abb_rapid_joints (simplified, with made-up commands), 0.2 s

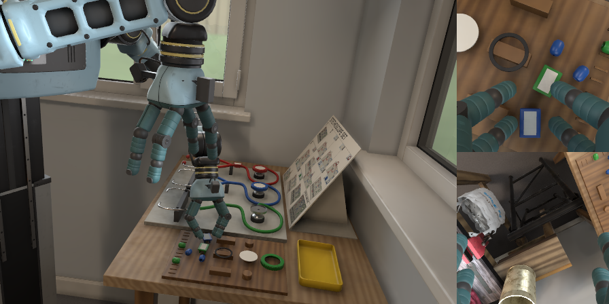R joints 81 17 -67 75 -104 107 144, 535 -69 334, 0 0 -100, 0 100 0, 112, tips 19 -66 131, 19 66 131, -19 66 131, -19 -66 131. L joints 1 54 -37 110 -136 51 -93, 407 225 32, 31 -27 -91, -66 -76 0, 29, tips 19 23 131, 19 -22 131, -19 -22 131, -19 23 131. Torso joints 845. Base. Camera 869 -474 522, -49 81 -31, 83 54 9
T_ROB_R: MoveAbsJ [81.4,16.7,-66.8,74.5,-104.1,107.4,144.0], v10, fine, tool0;
T_ROB_R: g_MoveTo 111.7;
T_ROB_R: Set_thumb [18.6,-65.8,131.2];
T_ROB_R: Set_index [18.6,65.7,131.2];
T_ROB_R: Set_middle [-18.6,65.7,131.2];
T_ROB_R: Set_ring [-18.6,-65.7,131.2];
T_ROB_L: MoveAbsJ [1.5,54.4,-37.0,109.6,-135.5,51.5,-93.1], v10, fine, tool0;
T_ROB_L: g_MoveTo 29.0;
T_ROB_L: Set_thumb [18.9,22.9,130.8];
T_ROB_L: Set_index [18.6,-22.3,131.3];
T_ROB_L: Set_middle [-18.6,-22.4,131.2];
T_ROB_L: Set_ring [-18.6,23.1,130.8];
Set_torso [844.8];
Set_base [0.0,0.0,0.0];

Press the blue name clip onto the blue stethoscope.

T_ROB_R: MoveAbsJ [81.3,16.7,-66.8,74.7,-104.1,107.4,144.1], v10, fine, tool0;
T_ROB_L: MoveAbsJ [0.4,56.1,-36.6,110.0,-134.2,50.1,-94.0], v40, fine, tool0;
T_ROB_L: g_MoveTo 21.3;
T_ROB_L: Set_thumb [18.9,18.9,129.8];
T_ROB_L: Set_index [18.6,-15.3,129.3];
T_ROB_L: Set_middle [-18.6,-15.4,129.2];
T_ROB_L: Set_ring [-18.6,17.1,129.8];
Set_base [0.1,0.0,0.0];
